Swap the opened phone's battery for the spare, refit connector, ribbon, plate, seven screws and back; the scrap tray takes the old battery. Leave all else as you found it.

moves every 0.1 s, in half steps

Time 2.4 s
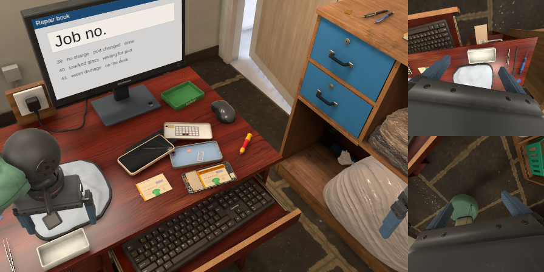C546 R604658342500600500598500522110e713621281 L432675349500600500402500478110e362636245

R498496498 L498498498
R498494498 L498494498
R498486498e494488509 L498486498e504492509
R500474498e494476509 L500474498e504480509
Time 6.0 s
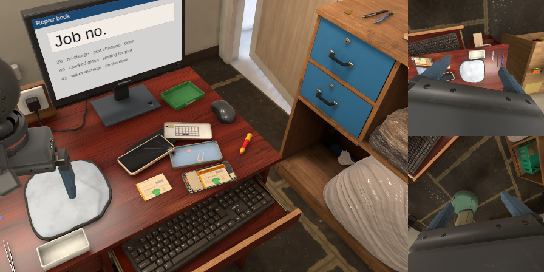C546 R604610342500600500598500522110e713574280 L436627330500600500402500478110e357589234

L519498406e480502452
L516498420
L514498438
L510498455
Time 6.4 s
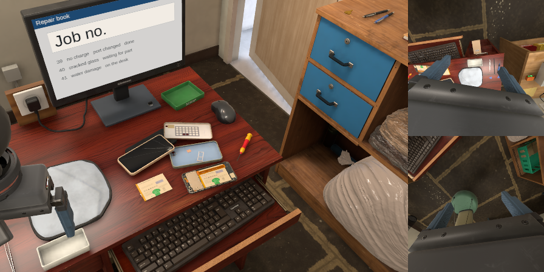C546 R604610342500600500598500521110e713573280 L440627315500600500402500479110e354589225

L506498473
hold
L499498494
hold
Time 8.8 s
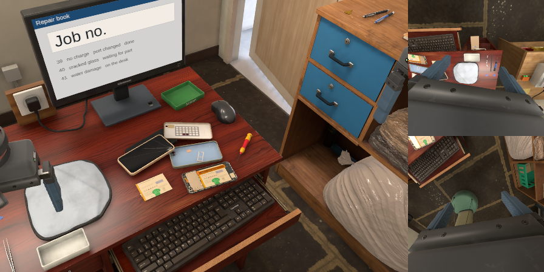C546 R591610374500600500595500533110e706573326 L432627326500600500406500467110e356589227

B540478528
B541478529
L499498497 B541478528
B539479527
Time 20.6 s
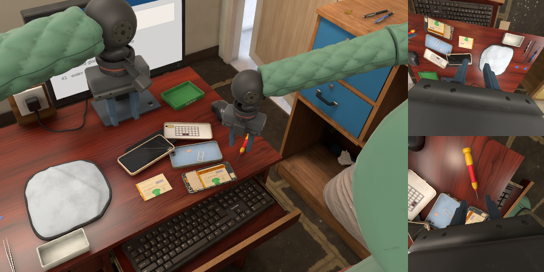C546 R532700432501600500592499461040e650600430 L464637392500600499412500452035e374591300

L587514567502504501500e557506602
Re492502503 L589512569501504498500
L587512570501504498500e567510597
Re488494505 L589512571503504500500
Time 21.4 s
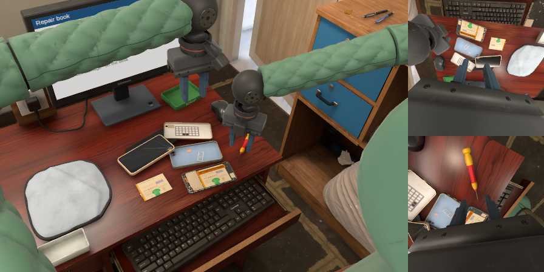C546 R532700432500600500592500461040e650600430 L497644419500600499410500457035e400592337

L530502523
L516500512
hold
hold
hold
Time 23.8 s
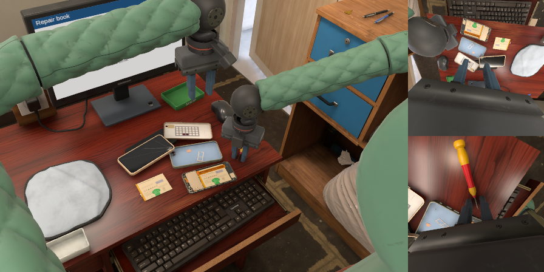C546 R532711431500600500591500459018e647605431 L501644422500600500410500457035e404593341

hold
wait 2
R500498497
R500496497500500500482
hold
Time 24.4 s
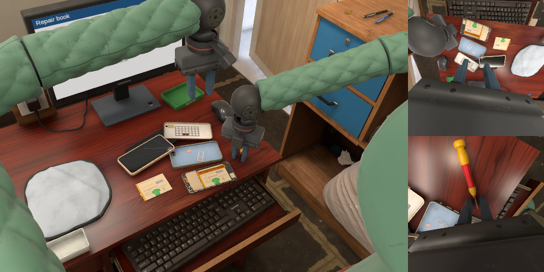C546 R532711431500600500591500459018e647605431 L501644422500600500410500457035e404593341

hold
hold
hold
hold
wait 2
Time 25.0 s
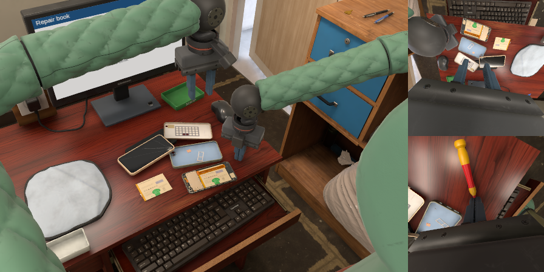C546 R532711431500600500591500459001e647605431 L501644422500600500410500457035e404593341

R500470497 L500498497
R498442499502498501500
R493412499508492507500
R489402498512482513500e523464491
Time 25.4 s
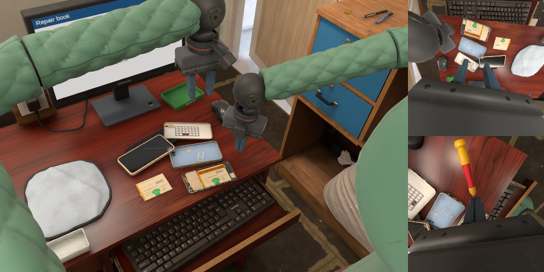C546 R531701431498600502592502461001e651601430 L501645422500600500410500457035e404593341

R479416497523468522500
R470448498529458530500
R464464498535454536500
R464474498535452536500
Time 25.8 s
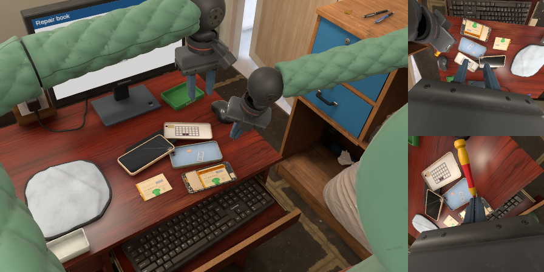C546 R526688432476595518596526490001e660598426 L501644422500600500410500457035e404593341

R466480494535452536500
R466482494535452536500e537516479
R466482494535452539500e538516477
R465482491535452539500 L498498496502500501500
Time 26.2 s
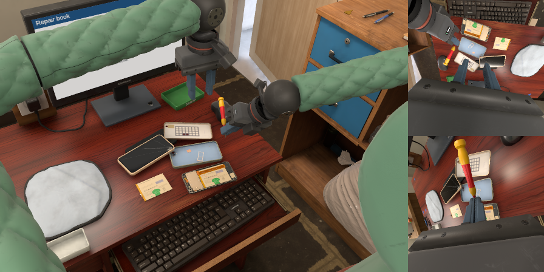C546 R518684431444579526582547532001e669601421 L501644422500600500410500457035e404593341

R468484488535452536500 L500498497
R469484487535452536500
R468484488534452537500
R469484487534452537500
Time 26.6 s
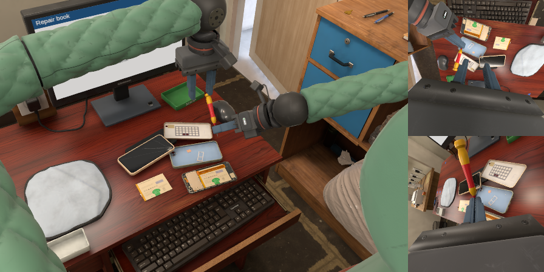C546 R511680429416551517546551573001e675607416 L501644422500600500410500457035e404593341

R472484486532456533500
R476486485529460530500
R477486483529460530500
R477486483531458532500
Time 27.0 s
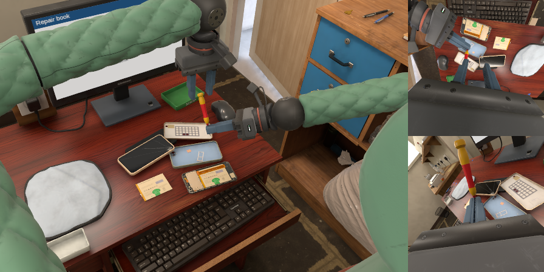C546 R506677426404529498510539592001e676616414 L501644422500600500410500457035e404593341

R477484483532454536500
R477482483532454536500
R480484483532456533500
R480484483529462530500
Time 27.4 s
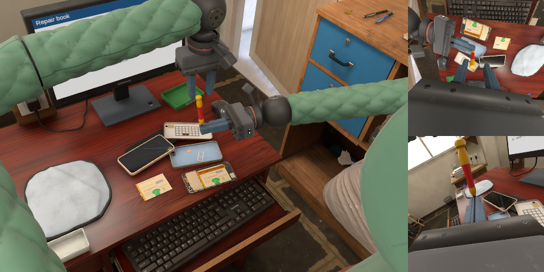C546 R502675424404511474476517595001e671626415 L501645422500600500410500457035e404593341

R486488485522470524500
R491492489517478517500
R494492492511484512500
hold
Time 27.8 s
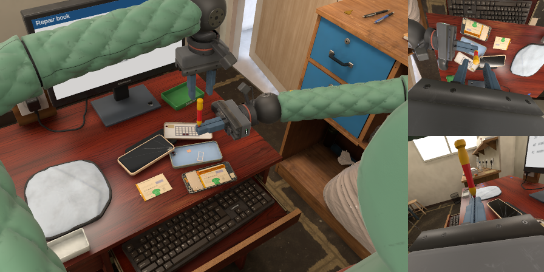C546 R499673422410502457457500590001e666631417 L501644422500600500410500457035e404593341

hold
hold
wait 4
L500516497
L500538497
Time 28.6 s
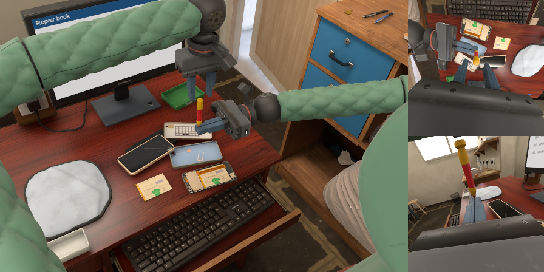C546 R499673421410502457457500590001e665631417 L501647422500600500410500457035e404593341

L498566496
L498580496
L498578496
L500562497e509538505
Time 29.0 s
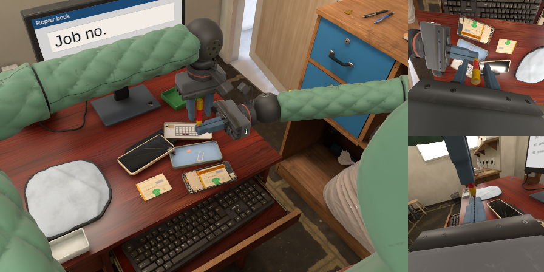C546 R499673422410502457457500590001e665631417 L501663422500600500410500457035e404603341

L501546496e509528505
L500532497e509524505
L500516497e508514507
hold
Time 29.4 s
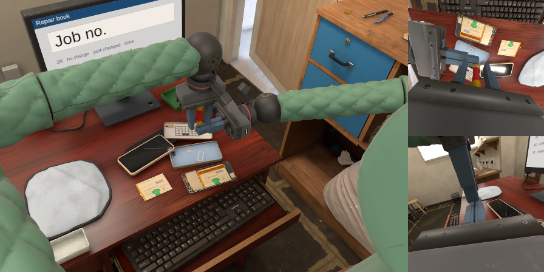C546 R499674421410502457457500590001e665631417 L501669422500600500410500457035e404606341

hold
hold
hold
L500498497500500500465
L500498497
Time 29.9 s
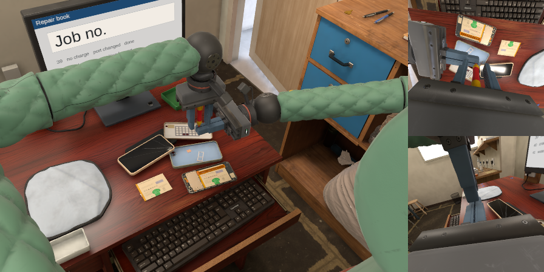C546 R499673421410502457457500590001e666632417 L501669422500600500410500457035e404606341

hold
hold
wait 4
R500496497500500500527
hold
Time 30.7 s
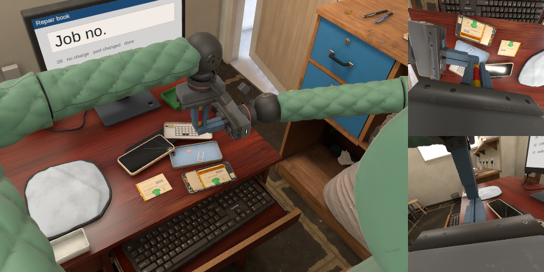C546 R499673421410502457457500590001e666631417 L501669422500600500410500457013e404606341

hold
hold
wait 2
R498498499
hold
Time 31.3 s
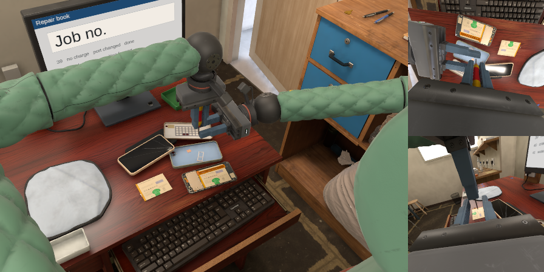C546 R499673422410502457457500590028e666632417 L501669422500600500410500457013e404606341

R509498502
R526496509
R548496521
R570494529
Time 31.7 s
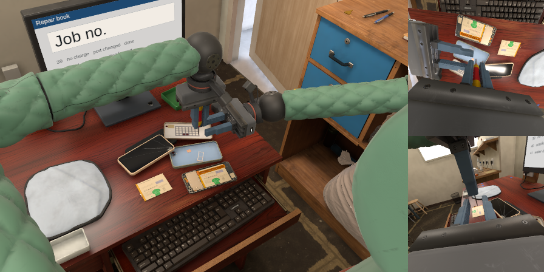C546 R503673423410502457457500590028e669630415 L501669422500600500410500457013e404606341

R564496526
R532496512
hold
hold
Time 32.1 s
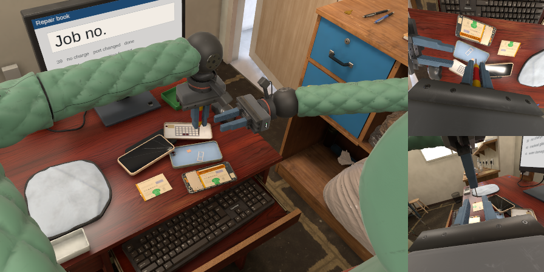C546 R513673428410502457457500590028e674627413 L501669422500600500410500457013e404606340

hold
hold
hold
hold
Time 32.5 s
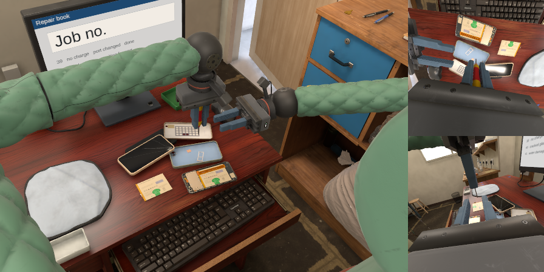C546 R513673428410502457457500590028e675627413 L501669422500600500410500457013e404606341

R494486510507510498500 L500494497500522500500
R488474526515522495500 L498492496500548500500
R488464545521536491500 L498492493500576500500
R493462560525548487485 L496498489500596500500e502498501
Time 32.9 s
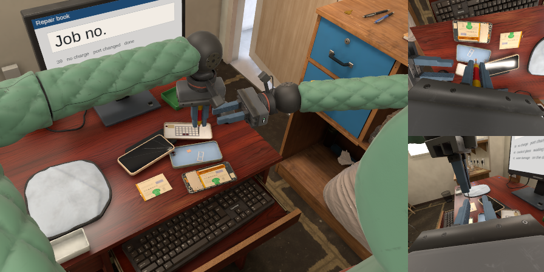C546 R511670432406506467467495594028e677624411 L501669422500600500402500479013e404606340

R504472569526556483500 L495506488500606500500e500500500
R515484574525558480500 L495512485500608500500e498502499
R526502570522556477500 L494520482500606500500e498506499
R535514567521554473500 L492522482500606500500
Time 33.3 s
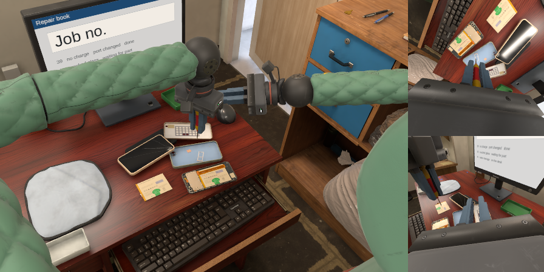C546 R514666449404523513508477597013e684618408 L500672419500600500420500560013e402604339

R538526548516544472500e500470506 L493524481500596500500
R536532531511532469500e491472511 L494524482500582500500
R535540514505524467500 L494524482500578500500
R538556499500516460500e486472517 L493530481500588500500
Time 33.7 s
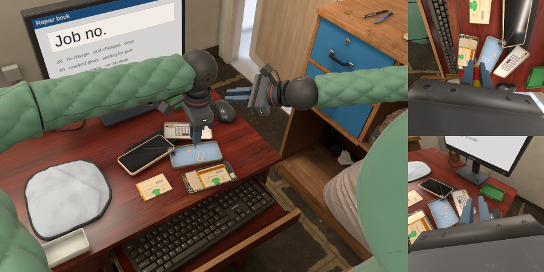C546 R522673457417541539526465590013e684611409 L498677416500600500473500596013e401606337

R538570477491506455500e481476518 L491534479500596500500
R532574451483490456500 L493538478500602500500
R520572430477478459500 L494538479500602500500e500514497
R508560417473468467500 L494538479500606500500e498508499
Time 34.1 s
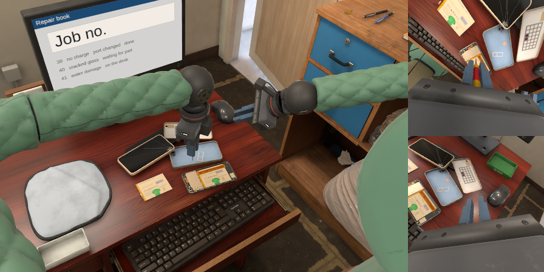C546 R528687451431564533514467593013e681605412 L497685412500600500534500594013e399608335

R493546410471464478500 L494538479500608500500e498506499
R484532412474466488500 L493536481500608500500e500510500
R474516417477466493500 L495530485501606498500e503508500
R469512420479468497500 L496532486500608500500e503508503
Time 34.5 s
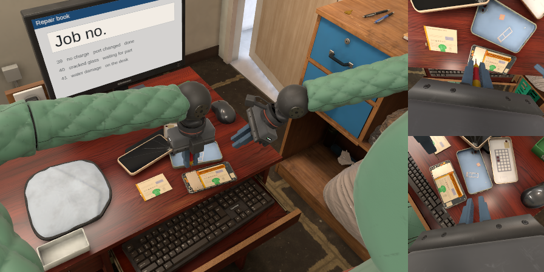C546 R526697431437578500483487598013e674600417 L496694408500600500594500533013e398609334

R462504428480470501500 L499524489500602500500e506506505
R464506429482472503500 L499520492500584500500e506508505
R461500435485476505500 L498508496501560498500e506502505
R468516446492484503500 L498504496501532498500
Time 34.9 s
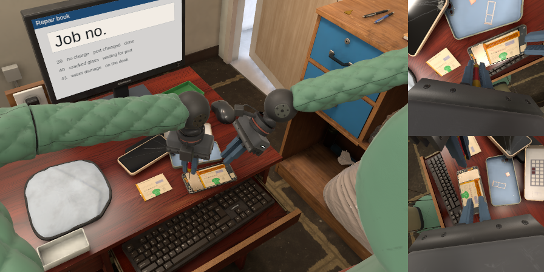C546 R518699417438575477464499593013e665600423 L496699407500600500596500472013e398608334

R473530464 L500498497
R480530475
R487522484
R494510489
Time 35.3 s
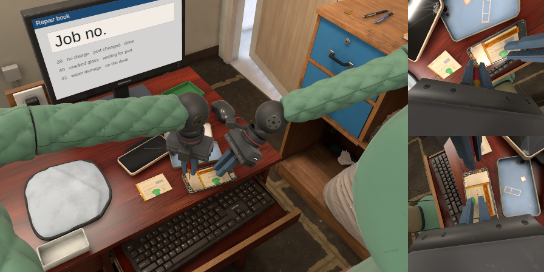C546 R514704412438574475462500592013e659604426 L495699407500600500595500468013e398608334

hold
hold
hold
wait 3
R500502497
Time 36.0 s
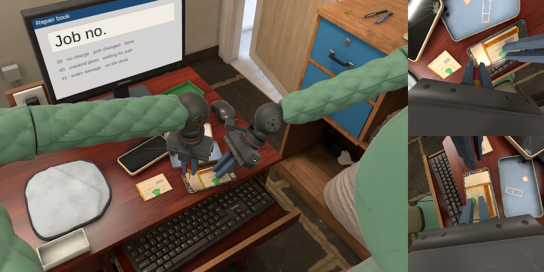C546 R514705411438574475462500592013e659604426 L495699407500600500595500469013e398608334

R501506498
R500508497
R500508497
R498510496
